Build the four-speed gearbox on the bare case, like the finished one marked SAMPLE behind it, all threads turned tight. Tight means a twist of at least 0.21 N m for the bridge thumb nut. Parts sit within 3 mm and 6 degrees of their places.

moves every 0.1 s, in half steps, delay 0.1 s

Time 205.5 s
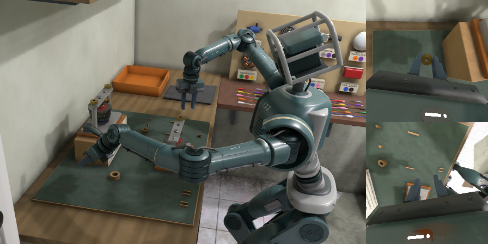C528 R519670608500600500595500531034e577603653 L428687521439574528542500591026e517642458

L604462526500488498500
L604462526500488498500
L604458526500488500500
L602458525500490500500e511474485
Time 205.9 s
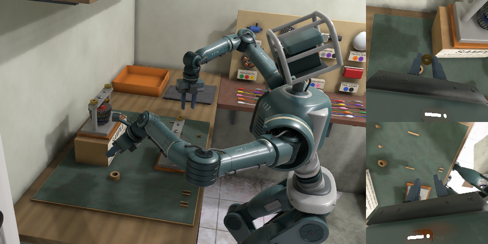C528 R519670608500600500595500531034e577603653 L450679526437574523534500594026e522637449

L604458526500490498500e505470497
L602460527500488498500
L602460527500488498500
L602458527500490500500
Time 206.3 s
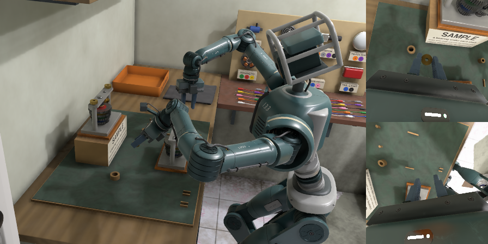C528 R519670608500600500595500531034e577603653 L471670531435574518526500596026e524632448

L604460526500490500500
L604460526500488498500e485458542
L598466526500488498500
L587474524500490498500
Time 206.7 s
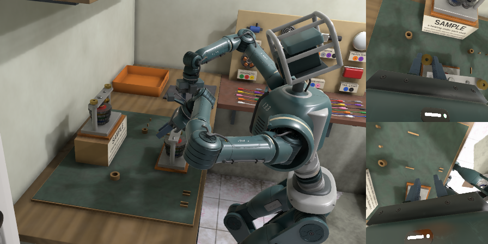C528 R519670608500600500595500531034e577603653 L493662536434574513519499598026e521626453

L554498515
L524516507
L507518503
L502508502500500500500
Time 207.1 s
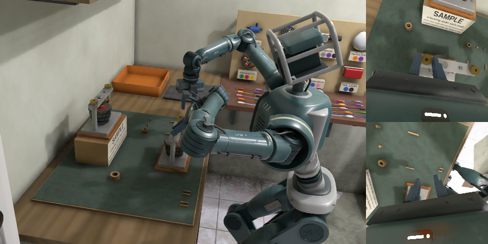C528 R519670608500600500595500531034e577603653 L503662538434574511515500599026e519622460

hold
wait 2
L498502500
L498506500
L498510500
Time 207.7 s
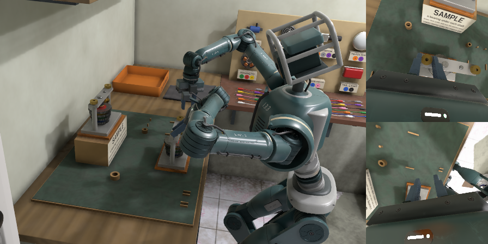C528 R519670608500600500595500531034e577603653 L503663539434574511515500599026e519623461

L500510500
L500508500
L500508500
L500508500
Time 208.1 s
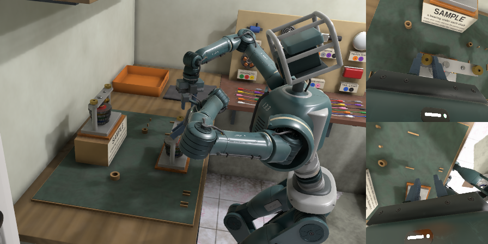C528 R519670608500600500595500531034e577603653 L503665539434574511515499599026e518624461

hold
hold
hold
L500500500500500500510
L500498498500500498508
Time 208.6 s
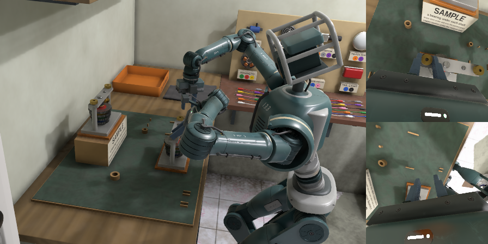C528 R519670608500600500595500531034e577603653 L502665539434574511515500599026e518624461

L500500498497500486500
L500500498494500475500
L500502500495500468500
L502502500495500466500
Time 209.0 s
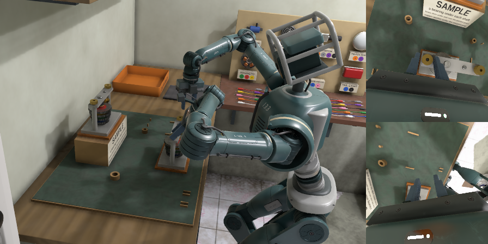C528 R519670608500600500595500531034e577603653 L502666538443582509515500599034e518624460

L502502500495500466500
L502502502495500468500
L502504502497500468500
L502504500495500466500
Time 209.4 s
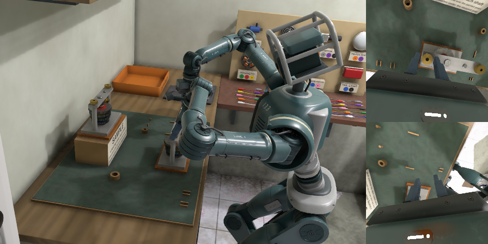C528 R519670608500600500595500531034e577603653 L503666539464593506515500599034e518625461

L502504500495500466500
L502502500495500466500
L502502500495500466500
L502504500495492470500
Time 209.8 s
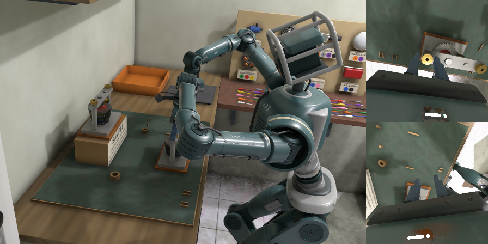C528 R519670608500600500595500531034e577603653 L503666539488599502516500599034e517626464

L500504500498458482500e498496509
L500500500500420492500
L500498500500398500500
L500500500500394502500
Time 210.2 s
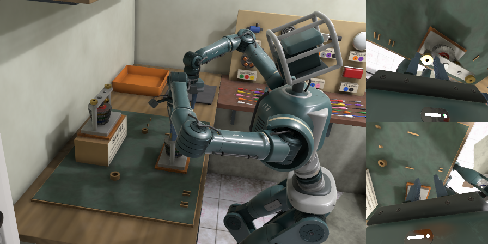C528 R519670608500600500595500531034e577603653 L504667539500600500477500597034e516626466

L500500500500396500500
L500500498500394500500
L500500500500394500500e505484495
L500500500500408500490
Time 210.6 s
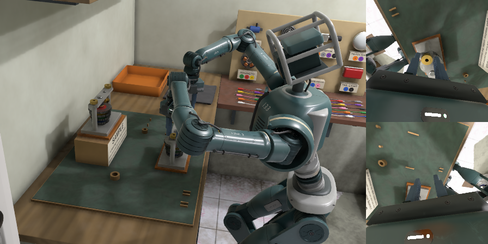C528 R519670608500600500595500531034e577603653 L504667538500600500416500555034e516624466

L500500500500480500500
L500502500500558500500
L500502500500602500500
L500502500500610500500
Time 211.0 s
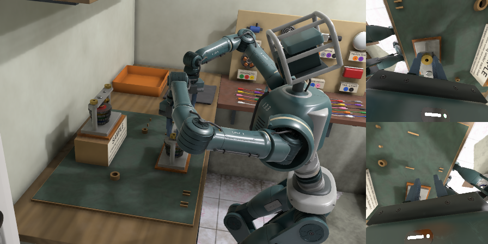C528 R519670608500600500595500531034e577603653 L504667539500600500417500556027e517623465

L500502500500610500497
L500502500500610500497
L500502500500610500497
L500502500500610500500e498506502
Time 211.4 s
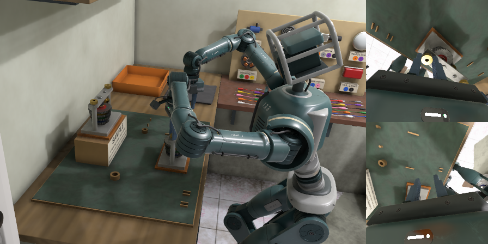C528 R519670608500600500595500531034e577603653 L504667539500600500481500598027e516626466

L502502500500610500500
L502502498500610500500
L502502498500610500500
L502502498498608500500
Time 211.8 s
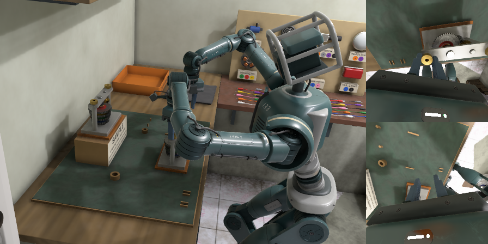C528 R519670608500600500595500531034e577603653 L504667539500600501557500582027e515628466

L502502498498610500500
L500502498498610498500
L500502498498610498500e502488500
L499502496500610500500
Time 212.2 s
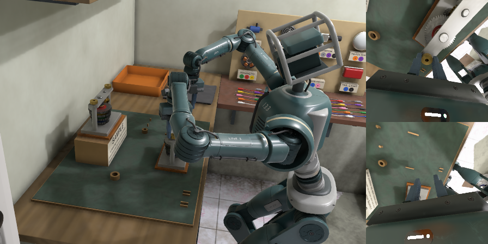C528 R519670608500600500595500531034e577603653 L504667539500600500598500518027e515630467

L499502496500610500500
L499502496498610500500e500502500
L499502496498610500500
L498502498498610500500
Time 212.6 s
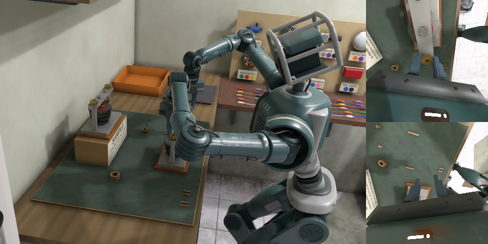C528 R519670608500600500595500531034e577603653 L504667539500600500582500443027e515629466

L498502498498608500500e502492498
L498502498500610500500
L498502498500610500500
L498502498498610500500e498506502
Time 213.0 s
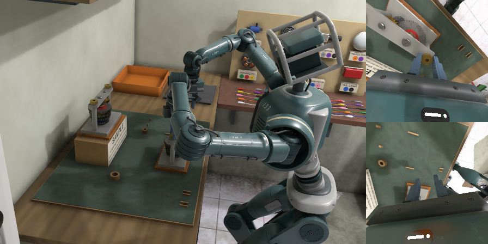C528 R519670608500600500595500531034e577603653 L504667539500600501517501402027e515629466

L498502498498610500500
L498502498500610500500e500502500
L498502498500610500500e503486497
L498502498500596500510
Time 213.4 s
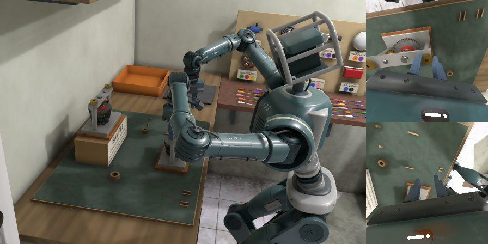C528 R519670608500600500595500531034e577603653 L504667539500600500443500418027e515630466

L498502500500522500508
L498500500500442500500
L500498500500400502500
L500498500500390502500e503486497
